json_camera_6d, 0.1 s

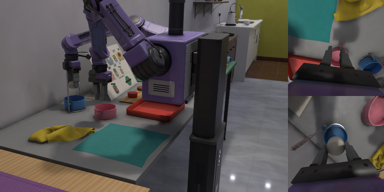R -366 -66 1642, -1 95 30, 61 24 -76, 55. L -198 6 1451, -1 95 30, -91 -13 38, 27. Base. Camera 577, 1 -95 -30
{"right": {"position": [-0.366, -0.066, 1.642], "rotation": [0.794, -0.177, 0.582, 0.608, 0.241, -0.756], "gripper": 0.055}, "left": {"position": [-0.198, 0.006, 1.451], "rotation": [-0.405, 0.268, -0.874, -0.914, -0.130, 0.384], "gripper": 0.027}, "base": [0.000, 0.000, 0.000]}

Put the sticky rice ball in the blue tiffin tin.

{"right": {"position": [-0.366, -0.035, 1.654], "rotation": [0.794, -0.176, 0.582, 0.608, 0.245, -0.755], "gripper": 0.054}, "left": {"position": [-0.197, 0.006, 1.452], "rotation": [-0.405, 0.268, -0.874, -0.914, -0.130, 0.384], "gripper": 0.027}, "base": [0.000, 0.000, 0.000]}
